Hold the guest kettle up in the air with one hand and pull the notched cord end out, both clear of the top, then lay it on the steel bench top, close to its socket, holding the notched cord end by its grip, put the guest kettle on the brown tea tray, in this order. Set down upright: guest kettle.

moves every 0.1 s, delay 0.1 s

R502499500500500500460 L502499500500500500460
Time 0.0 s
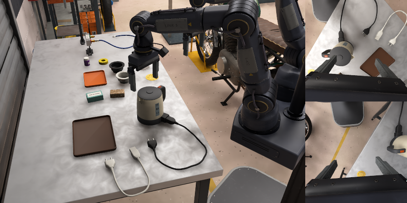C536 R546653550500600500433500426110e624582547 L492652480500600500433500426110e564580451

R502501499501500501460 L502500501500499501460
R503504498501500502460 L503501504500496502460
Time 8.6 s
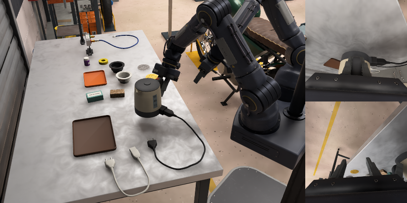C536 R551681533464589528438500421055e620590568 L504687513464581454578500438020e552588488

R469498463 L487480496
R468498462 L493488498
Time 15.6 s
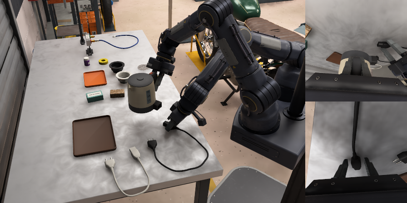C536 R518708483464589528438500422046e587628523 L498680512463581454578500438020e553586485

hold
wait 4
R501492501
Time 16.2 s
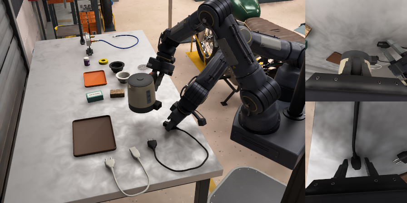C536 R518707483464589528438500422046e587628523 L498680512463581454578500438020e553586485

R501484501e501496504
R502473502e502491506
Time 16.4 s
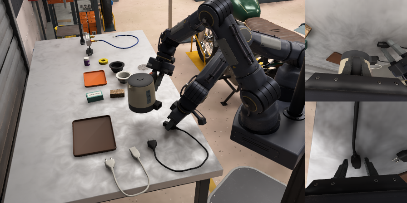C536 R518705483464589528438500422046e587628523 L498680512463581454578500438020e553586485

R503467505
R512467516
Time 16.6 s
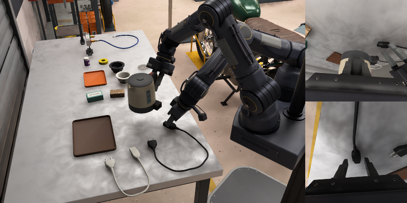C536 R518700484464589528438500422046e587626524 L498680512463581454578500438020e553587485

R522474527
R529483537
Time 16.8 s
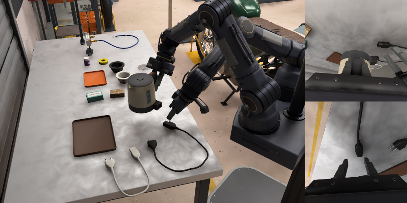C536 R521693488464589528438500422046e589621527 L498680512463581454578500438020e553586485

R532492540e513473542 L501498500
R534495542e516475543 L495498496
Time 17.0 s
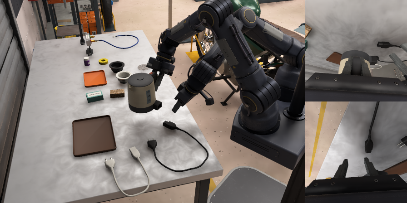C536 R527691495464589528438500421046e592613535 L498680512463581454578500438020e553586485

R534495541e519477540 L486499492499501501500
R534495542e522478538 L474500485498502501500
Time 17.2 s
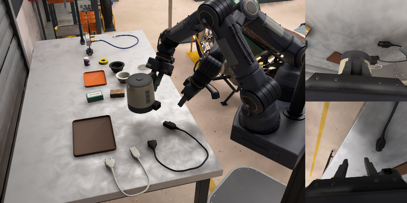C536 R534690504464589528438500421046e595608544 L497680511463581454578500438020e553586485

R533496541e523480536 L464501480498502502500
R530496537e522483531 L456501475498502502500
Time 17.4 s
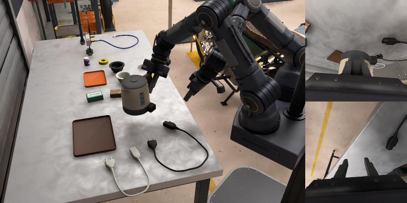C536 R540689513464589528438500421046e600603552 L490681508462580454577500436020e551587484

R525497531 L452501473498503502500
R518497522 L450501472498503502500
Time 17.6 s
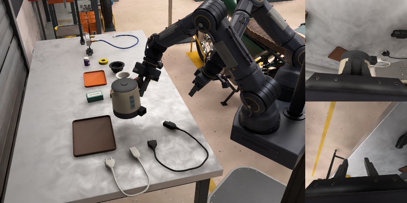C536 R546688520464589528438500421046e605599559 L481682503461580454576500435020e548589483

R512498514 L450502472498503502500
R507499507 L451502472498503502500
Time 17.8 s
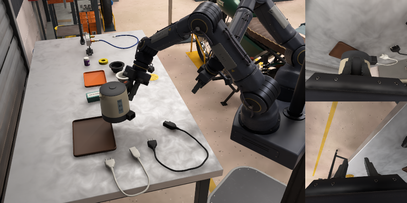C536 R549688524464589528438500422046e609597563 L470682497460579454574500433020e544592481

L452503473498503502500
L459508478498502502500
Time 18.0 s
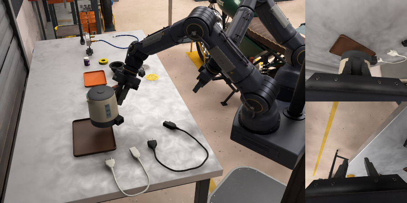C536 R550688525464589528438500422046e610596564 L459684491458579455573499432020e540595480

L468515483498502502500
L483516491e485517499
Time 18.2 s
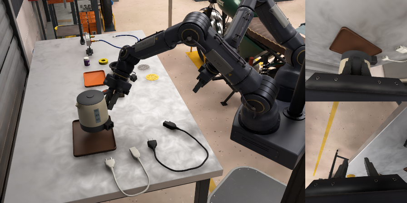C536 R550688525464589528438500422046e610596564 L451686486457578455572499431020e536599480

L495514497e491512500
L501506501e496506502
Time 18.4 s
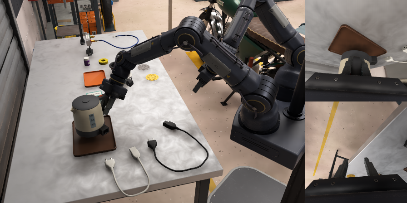C536 R550688525464589528438500422046e610596564 L447690485457578455571499430020e533603480

L502501502e499503503
L501497501e499501502
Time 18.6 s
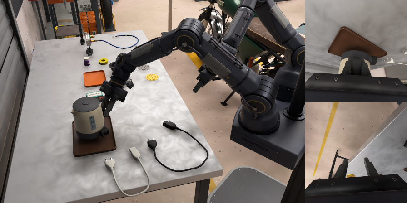C536 R550688525464589528438500422046e610596564 L448692485456578455571499430020e532604480

Le500501502
hold
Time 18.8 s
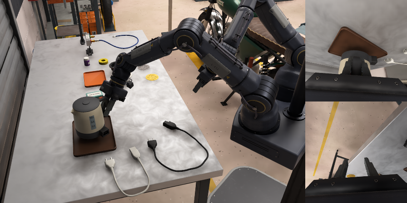C536 R550688525464589528438500422046e610596564 L448692485456578455571499430020e532604480

hold
L501501500
L501506500499500502500
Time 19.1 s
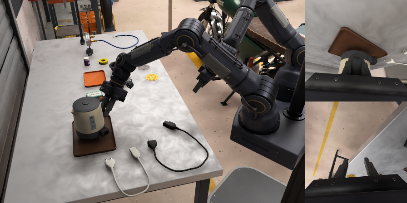C536 R550688525464589528438500422046e610596564 L448692485456578455571499430020e532604480

L501510500
L501510501
